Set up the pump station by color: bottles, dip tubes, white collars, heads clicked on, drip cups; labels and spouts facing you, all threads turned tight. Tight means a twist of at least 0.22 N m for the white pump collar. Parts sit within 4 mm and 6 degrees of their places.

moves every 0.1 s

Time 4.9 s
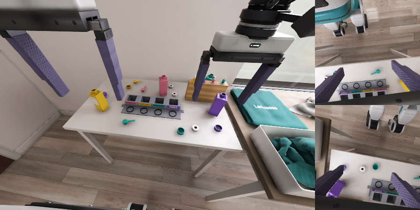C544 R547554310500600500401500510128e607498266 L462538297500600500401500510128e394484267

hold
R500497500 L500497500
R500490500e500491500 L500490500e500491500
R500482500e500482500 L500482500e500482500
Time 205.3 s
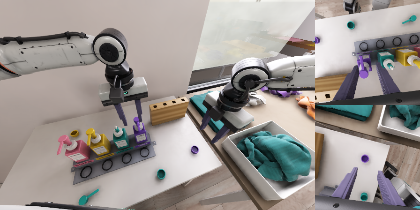C544 R554596302500600501541501409054e615506264 L476583310500600501405500469046e402522297

R532506463499500500500e534517462 L498493487
R531506465e532524461 L499498496
R524505473e523521469
R516503483e514515479
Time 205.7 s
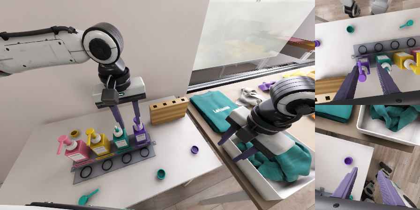C544 R566599287499600501541501409054e628514247 L475581307500600500405500469046e401521296

R508502492e506509491
hold
R500500500
hold
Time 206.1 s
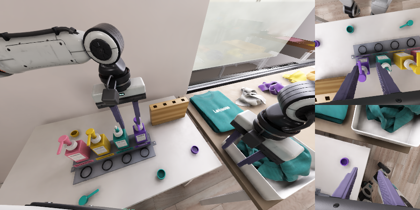C544 R568599285500600500541500409054e630517244 L475581307500600500405500469046e401521296

B500500501
B500500506
B500500517
B500500529
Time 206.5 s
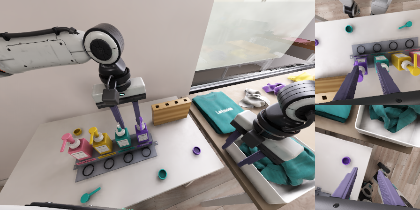C544 R568599285500600500541500409054e630517243 L475581307500600500405500469046e402521297

R499500501 L499500500 B500500541
L499500500 B500500550
L499500500 B500500559
R499500500 L499500500500499500500 B500500566
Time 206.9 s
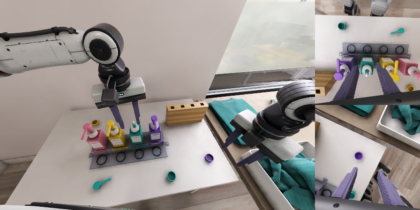C544 R568599285500600500541500409054e631517241 L475581307500600500405500468046e403521298

B500500571
B500500573
B500500574
B500500574
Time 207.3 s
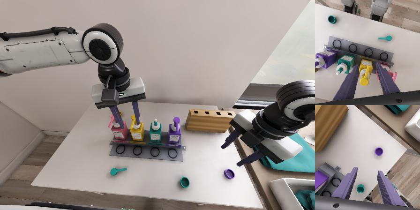C544 R568599285500600500541500409054e631517241 L475581307500600500405500468046e403521299

B500500571
B500500565
B500500558
B500500550
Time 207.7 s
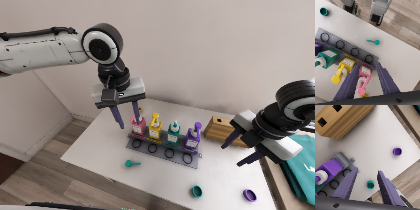C544 R568599285500600500541500409054e630517242 L475581307500600500405500468046e402521298

B500500541
B500500530
R501500500 L501500500 B500500518
hold
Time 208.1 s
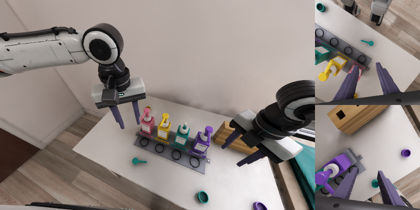C544 R568599285500600500541500409054e630517244 L475581307500600500405500468046e401521296

R501500499 L501500500500501500500
hold
hold
hold
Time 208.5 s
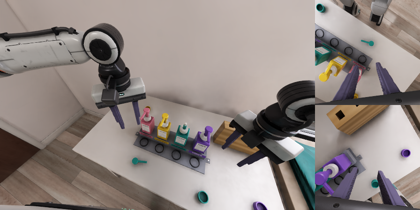C544 R568599285500600500541500409054e630517244 L475581307500600500405500469046e401521296

R505503494499493502500 L500501498500509500500
R512508486497485504500 L499503495500520500500
R520515476495475507500e516531463 L499505492500530500500
R527521468493466509500 L498506491500538500500
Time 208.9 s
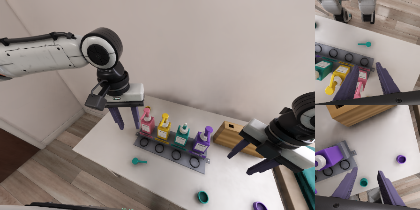C544 R575604277493600493566500425054e635525234 L475583304501600500400501504046e400523296

R532528464491462508500 L498507490500542500500
R533533463489461507500 L498509490500542501500
R532537464488462505500 L497512491500542501500
R532539466489463503500 L498515490500542500500e498508499
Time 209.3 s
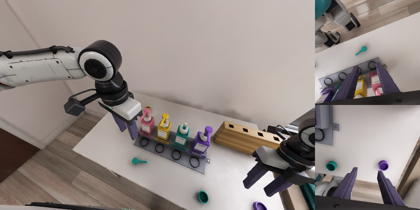C544 R587617263491596474594500467054e637535221 L474587300500600500418500557046e399527296

R532538468489465502500e500509503 L498520490500542500500e496510500
R529536472490469500500e499509508 L497525490500542500500e497514499
R520529480493478499500 L498535491500541500500e496519499
R512520490496487499500 L498545492500539500500
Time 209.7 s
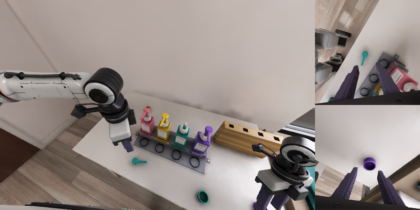C544 R600634250506591459599500514054e637538224 L473601296500600500476500597046e397533295

R505511496 L498551493500532500500
R501503499500499500500 L499555494500523500500
L499555496500515500500
L500552498500509500500
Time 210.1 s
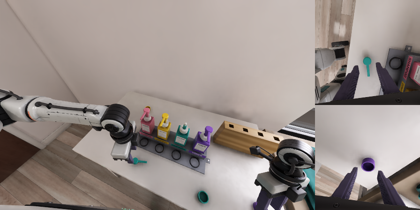C544 R601636249507591458599500516054e637538225 L472626293500600499508501600046e398546295

R500500500 L500541499501504500500e503517499
L500527500501502499500
L500513501
hold
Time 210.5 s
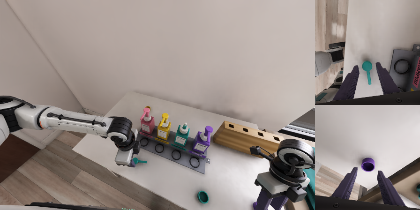C544 R601635249507591458599500516054e637538225 L472636293500600500511500599046e399552294

hold
hold
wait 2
L501508499
L501516499500499500500
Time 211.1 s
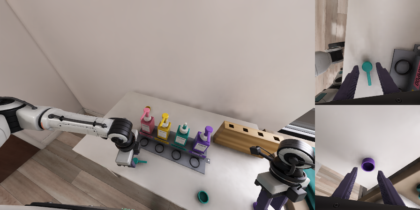C544 R601635249507591458599500516054e637538225 L472638293500600500511500599046e399553294

L500517499
L500514500
L500508500
L500503500
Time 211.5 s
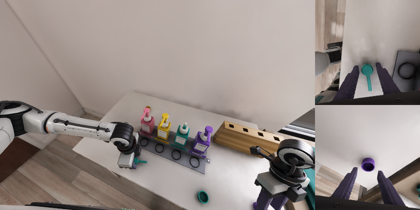C544 R601635249507591458599500516054e637538225 L472643293500600500510500599046e399556293

hold
hold
L500500499500500500475
hold
L500500500
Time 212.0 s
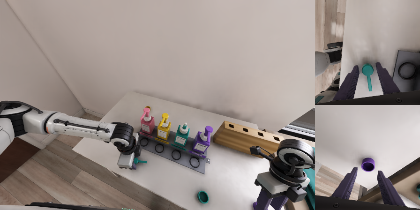C544 R601635249507591458599500516054e637538225 L472643293500600500510500599046e399556293

hold
hold
hold
L500497500
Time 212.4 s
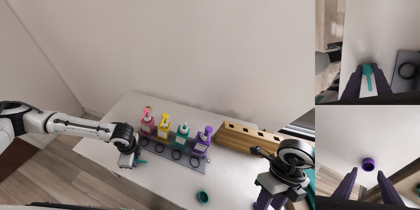C544 R601635249507591458599500516054e637538225 L472643293500600500510500599029e400556293

L500487500
L501474500500500500490
L502458501500501501500
L503446502500503501500
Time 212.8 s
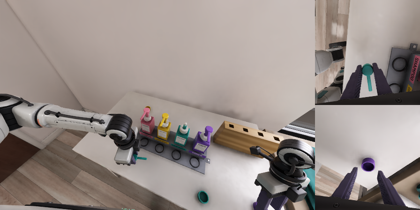C544 R601635249507591458599500516054e637538225 L473629293500600501511499599028e399551294

L505441502499506500500e502469506
L508441503499508500500e507465508
L514442505500512500500
L519444507500516501500
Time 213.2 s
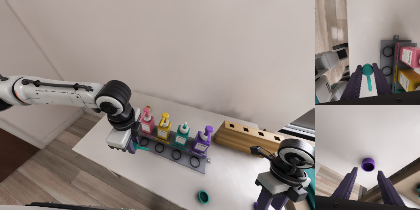C544 R601635249507591458599500516054e637538225 L478602295500600501527499596028e401536298

L526448510499522501500
L533454513499529500500
L541465517500537500500
L546476519500542500500
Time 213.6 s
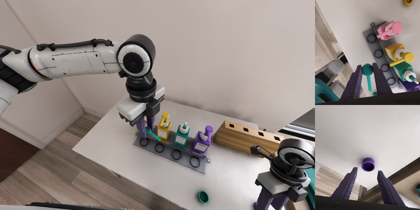C544 R601635249507591458599500516054e637538225 L493583301499600499569501572028e417526304

L549487520500544499500e549495511
L550495520501544499500e546496507
L550499521501545499500
L550500521501545499500
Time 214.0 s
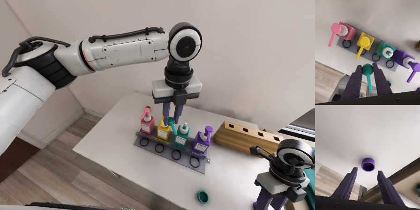C544 R601636249507591458599500516054e637538225 L515581310499600499599501512028e439525307

L547505520501542499500
L542512518501538499500
L528519513501525498500
L513522507501512498500
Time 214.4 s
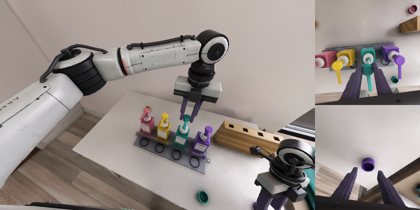C544 R601636249507591458599500516054e636538225 L530587316500600499594500465028e457528305

L504515504501505499500
hold
hold
hold
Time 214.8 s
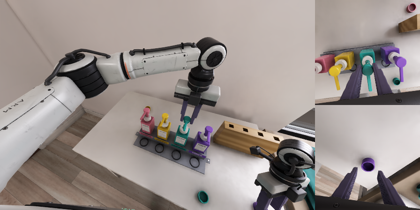C544 R601636249507591458599500516054e637538225 L531589316500600500593500463028e457530305

L500505500500499500500
L500510500
L500511500e499501500
L500510500e498500500
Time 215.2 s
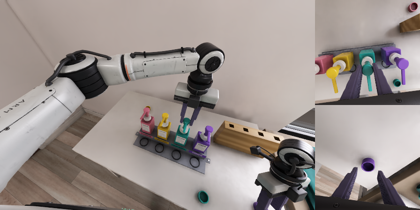C544 R601635249507591458599500516054e637538225 L531592316500600500593500464028e457531306

L499510500e500505501
Re499499501 L499512500
L499514500
L499515500
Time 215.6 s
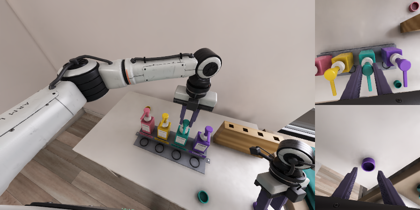C544 R601636249507591458599500516054e637539225 L531595317501600500593499464028e457534306

hold
hold
L499502500
L499495500e500494500
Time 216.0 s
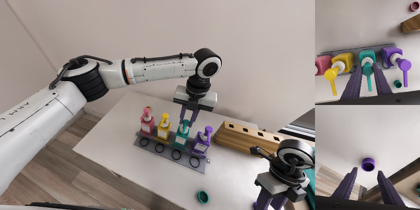C544 R601636249507591458599500516054e637539225 L531595316500600500593500464028e457534306

L500492500e501492499
Re500501499
L501496499
hold
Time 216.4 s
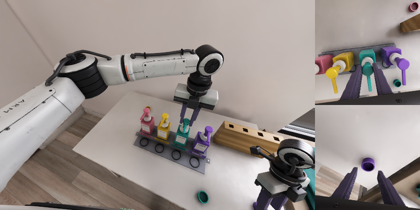C544 R601636249507591458599500516054e637539225 L531594316500600500593500464028e457531305

hold
L500498500
R500501500
R500507499 L500500500
R500513499500499500500 L500503500
